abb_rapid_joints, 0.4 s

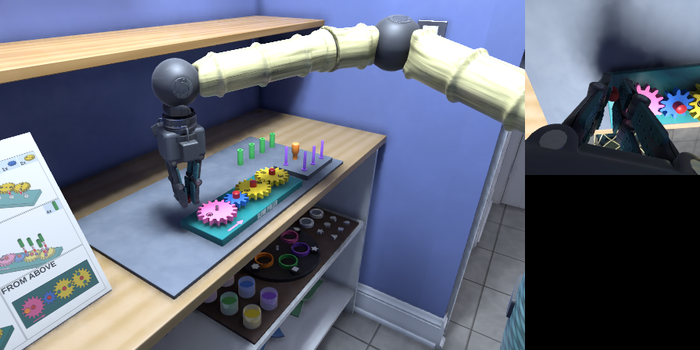R joints 104 22 78 90 102 83 -96, 781 38 94, 1 0 -100, -32 -95 -1, 12. Torso joints 562. Base. Camera 215 474 491, 57 -69 -45, -77 -64 0
MoveAbsJ [103.7,22.2,78.2,90.3,102.4,83.2,-95.5], vmax, fine, tool0;
g_MoveTo 12.1;
Set_torso [562.4];
Set_base [0.0,0.0,0.0];

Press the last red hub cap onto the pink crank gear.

MoveAbsJ [103.9,27.9,78.4,98.3,101.6,83.4,-93.1], vmax, fine, tool0;
g_MoveTo 0.1;
